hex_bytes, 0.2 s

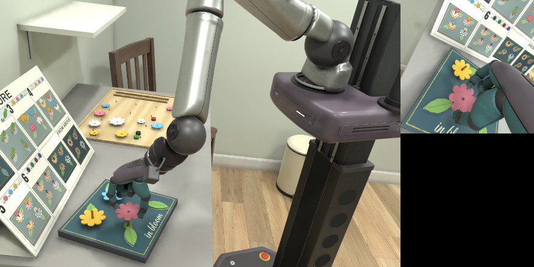R -101 535 605, 1 100 -2, -96 2 28, 28, tips 17 17 125, 15 74 125, 7 45 63, -10 43 56, -22 42 51. Base. Camera 1429, 5 48 88, 99 -11 0

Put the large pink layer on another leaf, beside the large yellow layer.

7F38078318027FB7E4DF0800800800800800800800800800800800800800800800800800800
